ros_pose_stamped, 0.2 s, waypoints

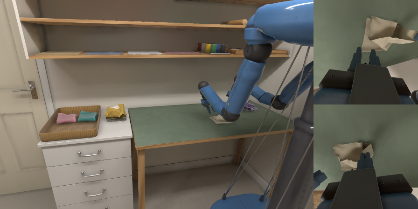R 536 -30 101, 9 11 -99, -1 -99 -12, 2. L 480 160 91, 1 -42 -91, -2 -91 42, 25. Base. Camera -646 844 620, 91 -20 -36, -21 -98 2
right_pose: {position: {x: 0.5359, y: -0.0305, z: 0.1012}, orientation: {x: -0.997, y: 0.009, z: -0.045, w: 0.057}}
right_gripper: {position: 0.0018}
left_pose: {position: {x: 0.4802, y: 0.1596, z: 0.0913}, orientation: {x: 0.976, y: -0.009, z: 0.005, w: 0.217}}
left_gripper: {position: 0.0248}
base: {forward: 0.0000, left: 0.0000, turn_left: 0.000}

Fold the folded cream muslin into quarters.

right_pose: {position: {x: 0.5406, y: -0.0735, z: 0.0800}, orientation: {x: -0.998, y: 0.010, z: -0.033, w: 0.062}}
right_gripper: {position: 0.0028}
left_pose: {position: {x: 0.4794, y: 0.1223, z: 0.0965}, orientation: {x: 0.979, y: -0.011, z: 0.011, w: 0.201}}
left_gripper: {position: 0.0278}
base: {forward: 0.0000, left: 0.0005, turn_left: 0.000}
